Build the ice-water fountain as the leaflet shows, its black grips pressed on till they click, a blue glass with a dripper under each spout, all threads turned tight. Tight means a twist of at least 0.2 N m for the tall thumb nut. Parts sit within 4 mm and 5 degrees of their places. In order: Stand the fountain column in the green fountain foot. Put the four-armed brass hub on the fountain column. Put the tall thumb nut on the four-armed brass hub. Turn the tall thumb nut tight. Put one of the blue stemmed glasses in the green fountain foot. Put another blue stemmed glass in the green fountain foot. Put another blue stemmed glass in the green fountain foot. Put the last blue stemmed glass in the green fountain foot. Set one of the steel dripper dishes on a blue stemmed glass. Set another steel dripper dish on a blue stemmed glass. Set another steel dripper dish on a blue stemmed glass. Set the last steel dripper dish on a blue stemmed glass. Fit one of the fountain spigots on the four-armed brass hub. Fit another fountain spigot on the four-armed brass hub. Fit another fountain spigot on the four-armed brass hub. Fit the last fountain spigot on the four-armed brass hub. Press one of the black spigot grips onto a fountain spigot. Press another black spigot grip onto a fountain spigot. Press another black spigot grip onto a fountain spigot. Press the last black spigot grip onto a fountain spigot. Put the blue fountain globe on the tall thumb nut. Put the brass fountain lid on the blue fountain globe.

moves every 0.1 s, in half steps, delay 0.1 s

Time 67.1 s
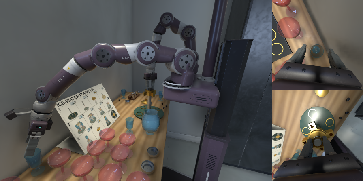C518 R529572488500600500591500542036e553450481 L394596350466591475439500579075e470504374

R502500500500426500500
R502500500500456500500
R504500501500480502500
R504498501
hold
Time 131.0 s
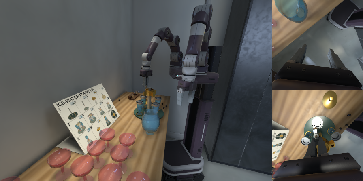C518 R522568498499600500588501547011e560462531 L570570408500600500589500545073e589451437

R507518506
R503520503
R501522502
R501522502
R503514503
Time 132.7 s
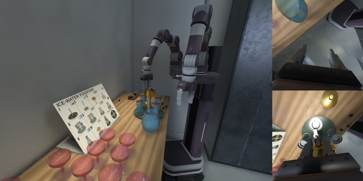C518 R523576499500600500588500547034e558467529 L570570408500600500589500545073e589451437

R499458514500506500500
R491458537500514500500
R484466564500528500500
R478482587500546500500
R474500601500562500500
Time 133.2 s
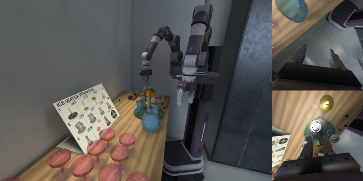C518 R521566506499600500593501537034e560459536 L570570408500600500589500545073e589451437

R473512607502572500500
R473520607502580500500
R474526603502584500500
R475530599502586500500
R476532595502586500500
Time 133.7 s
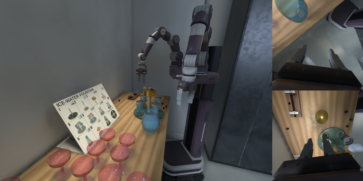C518 R513570534500600500595500469034e554459550 L570570408500600500589500545073e589451437

R476534593502586500500
R477536591502586500500
R475538593501586502500
R476542595501586502500
R475544597502584500500
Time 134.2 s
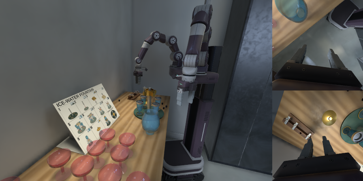C518 R506580559500600500542500409034e545466563 L570570408500600500589500545073e589451437

R473548598502580500500
R474550595501572502500
R475548589501562502500
R481548574501546502500 L502498500
R486550554501528502500
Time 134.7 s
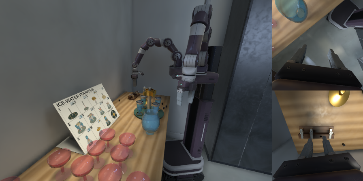C518 R498593585501600500473500404034e537479579 L570570409500600500589500545073e589451437

R492546533501514502500
R497540514
R501528502
R502512500
hold
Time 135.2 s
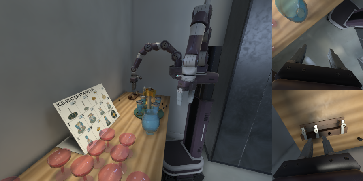C518 R496605593500600500460500408034e534489584 L570570408500600500589500545073e589451437

hold
R504512501500500500500
R504528499
R502532500
R502530500500500500500
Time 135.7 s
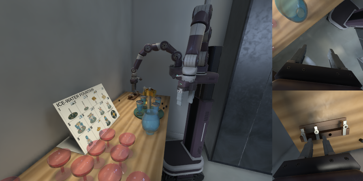C518 R496608593500600500460500408034e533492584 L570570408500600500589500545073e589451437

R504528501
R502526500
R502514500
hold
R502498500
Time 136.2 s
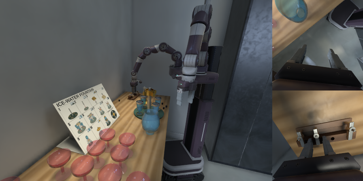C518 R496616593500600500460500408034e532499585 L570570408500600500589500545073e589451437

hold
R502498500500500500466
hold
hold
hold
R502496500
